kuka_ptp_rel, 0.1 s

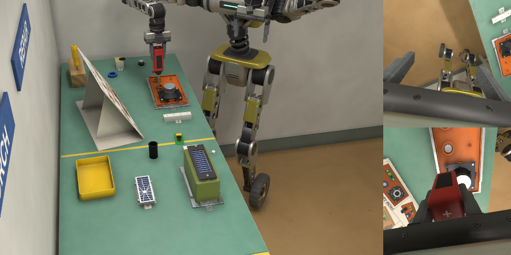R joints 89 65 -87 126 -89 92 15, 351 -242 203, 0 0 -100, -72 69 0, 42. L joints 135 49 -105 112 124 -97 61, 355 191 386, 0 0 -100, 0 -100 0, 110. Torso joints 450. Base. Camera 2006 805 1090, -74 -39 -54, -47 88 1

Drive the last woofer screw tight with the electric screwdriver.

R: GRIP(32.1)
